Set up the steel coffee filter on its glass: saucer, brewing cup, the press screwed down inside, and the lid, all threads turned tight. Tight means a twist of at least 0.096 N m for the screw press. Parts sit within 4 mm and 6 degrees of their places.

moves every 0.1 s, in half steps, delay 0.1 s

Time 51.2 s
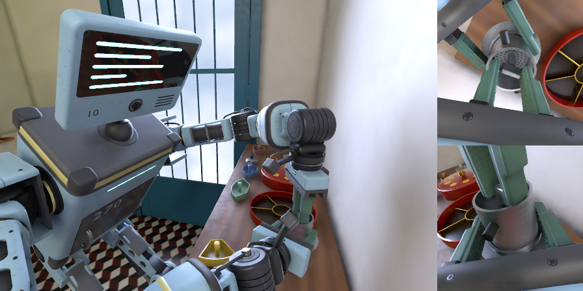C519 R547591358564518575576500435059e443579285 L546585357501600500494500600027e522547429

L500500500500386500500e498492500
L500500500500386500500
L500498500500398500473
L500500500500458502500
L500500500500524500500
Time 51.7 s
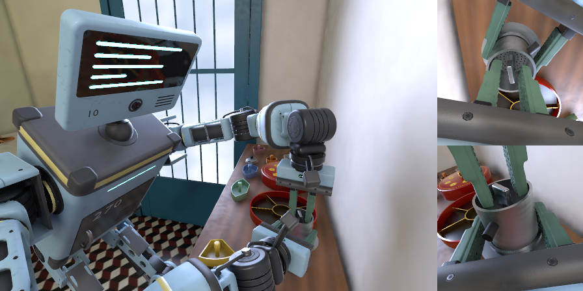C519 R547591358564518575576500435059e443579285 L546585357501600501410500543015e522546429

L500500500500574500500e498498506
L500500500500602498500
L500500500500612498500
L502500500500614500500
L502500500500614500500e500504502
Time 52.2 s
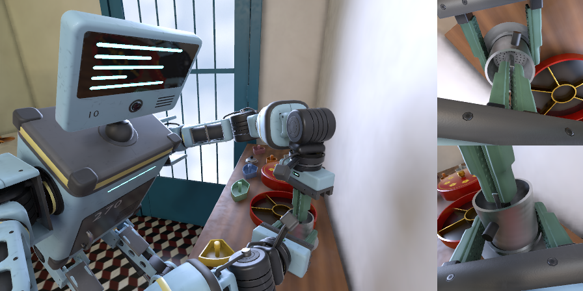C519 R547591358564517575576500435059e443579285 L546585358500600500467500594005e522547429

L502500500500612498500
L502500498500614498500
L502500498500614498500e500504500
L502500498498614498500
L500500498498614498500e500500506
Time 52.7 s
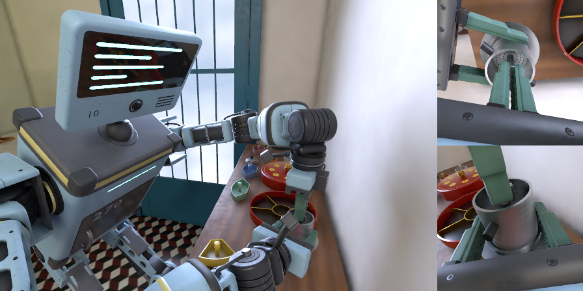C519 R547591358564518575576500435059e443579285 L546585358500600500565500576005e522548428

L500500498498614498500
L500500498498614498500
L502500498498614498500
L500500498498606498500e502500498
L500500498498566498500
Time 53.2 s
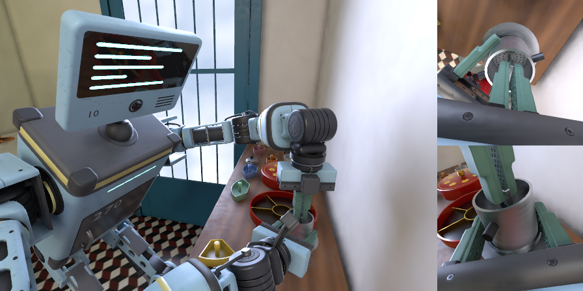C519 R547591358564518575576500435059e443579285 L546585358499600500600501492005e523549428

L500500498498526500500
hold
hold
L500500496498476500522
L500500496498448500500
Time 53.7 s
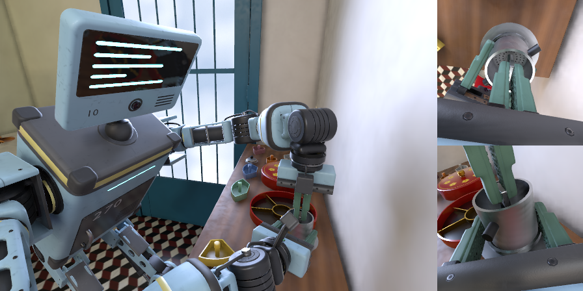C519 R547591358564518575576500435059e443579285 L546585358500600500594501465005e523549428

L500500498498418500500
L500500502500398500500e498492506
L500500502500390502500
L500498500500386502500
L500498500498386500500
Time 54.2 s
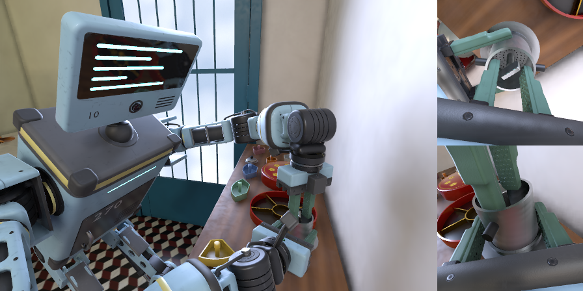C519 R547591358564518575576500435059e443579285 L546585357500600500589500546027e523548429

L500502500500388500500e498494506
L500502500500386502500
L500500500500386502500
L500500500498386500500
L500500500498388500500e500492502
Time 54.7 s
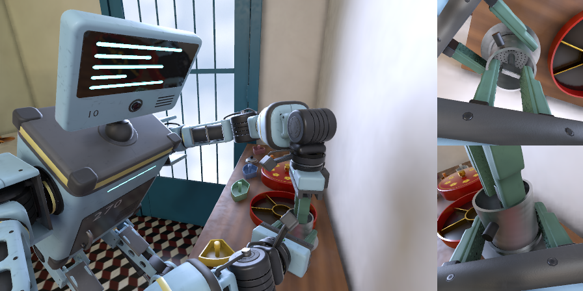C519 R547591358564518575576500435059e443579285 L546585357500600500504500600027e522548429

L500500500500386502500
L500498500500386502500
L500500500500386500500e498496502
L500502500500398500473
L500500500500458500500
